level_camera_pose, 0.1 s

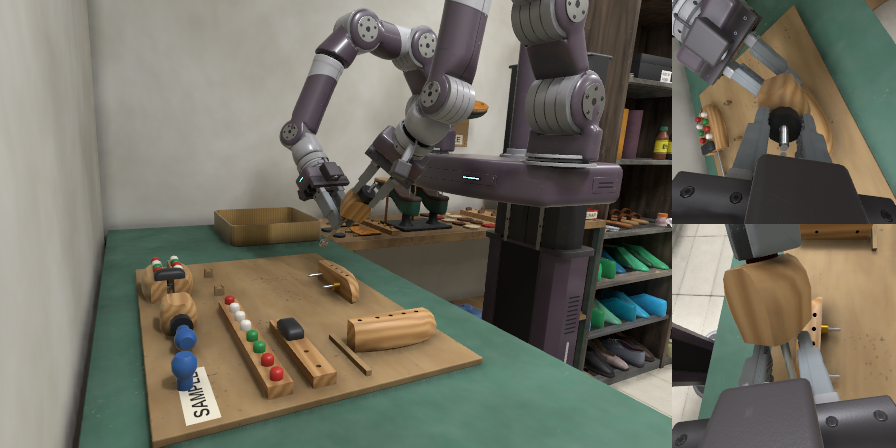R 19 159 845, 46 71 -54, -77 1 -64, 27. L 62 96 792, -46 71 54, 78 61 -15, 29. Base. Camera 298, 1 19 98, 100 -3 0
R505540461546571446423501436027 L516524448454571554578561485029 B500500500

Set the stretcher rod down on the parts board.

L516524448454571554589541522000
